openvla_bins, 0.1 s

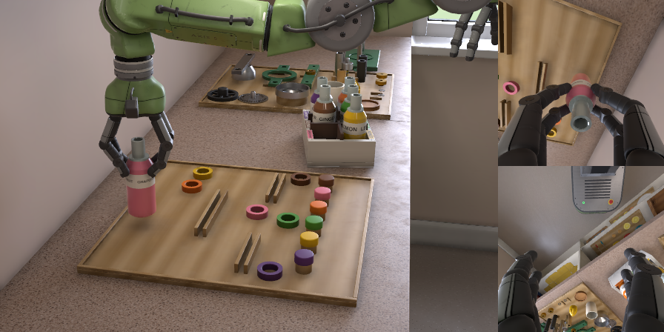R 478 -244 1481, 0 92 40, -76 26 -59, 126, tips 18 -74 147, 18 74 147, -18 74 147, -18 -74 147. L -178 -3 1176, -1 91 41, -100 1 -5, 27, tips 19 22 146, 18 -22 146, -18 -22 146, -18 21 146. Base. Camera 591, 0 -92 -40

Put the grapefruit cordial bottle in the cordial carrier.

128 128 128 128 128 128 255 128 128 128 128 128 128 128 128 128 128 128 128 141 118 136 128 128 128 24 128 128 128 128 128 128 128 128 128 128 128 128 128 128 128
